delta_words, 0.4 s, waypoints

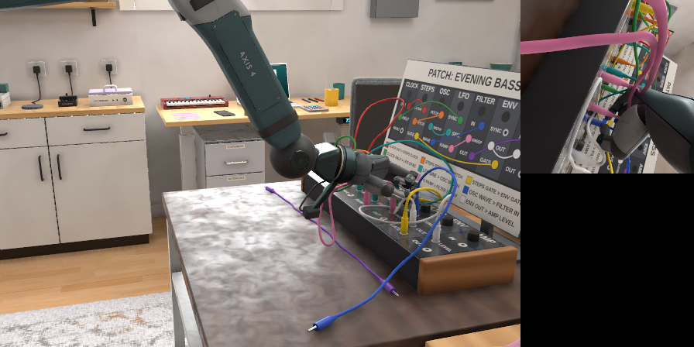R 272 285 837, 85 38 -38, 44 -10 89, 3, tips 17 33 106, 19 58 107, 6 44 73. Camera 1188, 0 28 96, 100 1 0

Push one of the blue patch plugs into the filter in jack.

R right 1 up 4 near 3 tipaway 0 open 6t502498499i498508501m500500501
